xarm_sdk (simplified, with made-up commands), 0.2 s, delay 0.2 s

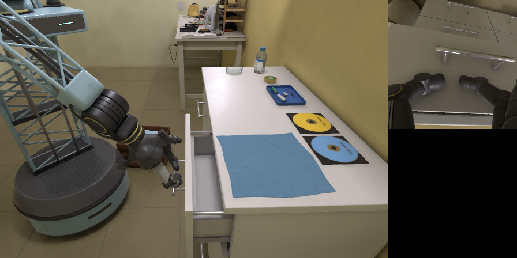R 848 104 723, 35 46 -82, -80 60 0, 22, tips 0 -24 158, 30 123 159, 0 21 160, -30 127 155. Camera 1220 -219 1216, -57 60 -56, 73 69 0
arm.set_servo_cartesian([848.1, 104.3, 723.1, -179.8, 35.1, -126.6])
arm.set_gripper_position(121)
arm.move_thumb(0.0, -24.0, 158.2)
arm.move_index(30.3, 122.9, 158.7)
arm.move_middle(0.0, 21.0, 160.0)
arm.move_ring(-30.3, 126.6, 155.2)

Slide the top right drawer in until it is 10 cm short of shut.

arm.set_servo_cartesian([804.1, 61.2, 758.8, -179.9, 35.1, -126.6])
arm.set_gripper_position(226)
arm.move_thumb(0.0, -33.0, 158.2)
arm.move_index(30.3, 125.4, 156.2)
arm.move_middle(0.0, 31.0, 160.1)
arm.move_ring(-30.3, 124.3, 157.1)
